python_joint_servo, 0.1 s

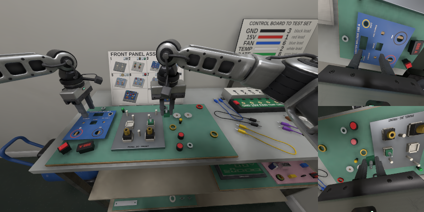R joints 97 21 -85 91 -83 98 -112, 443 -47 110, -1 -1 -100, -6 100 -1, 23. L joints 109 49 -109 85 -77 86 -56, 502 292 79, 0 0 -100, -100 -1 0, 49. Torso joints 330. Base. Camera 127 -4 377, 80 -4 -60, -4 -100 0
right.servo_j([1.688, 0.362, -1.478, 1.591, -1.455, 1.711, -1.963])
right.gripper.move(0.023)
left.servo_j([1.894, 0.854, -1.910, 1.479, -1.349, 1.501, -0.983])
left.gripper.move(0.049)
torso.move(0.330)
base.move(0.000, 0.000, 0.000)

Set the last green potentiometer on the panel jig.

right.servo_j([1.702, 0.192, -1.474, 1.456, -1.456, 1.707, -1.909])
right.gripper.move(0.014)
